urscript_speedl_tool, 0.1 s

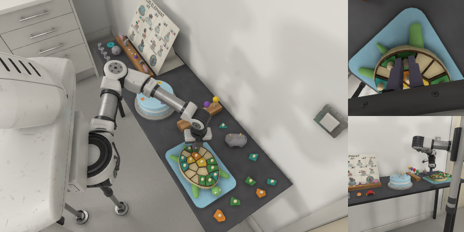R 102 990 508, 0 100 -1, 100 0 10, 11. Base. Camera 1828, 0 83 56, 100 0 0

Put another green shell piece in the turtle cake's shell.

speedl(in_tool([0.000, 0.001, 0.005, 0.00, 0.00, 0.00]), a=5)
rq_move(194)
set_base([0.000, 0.000, 0.00])
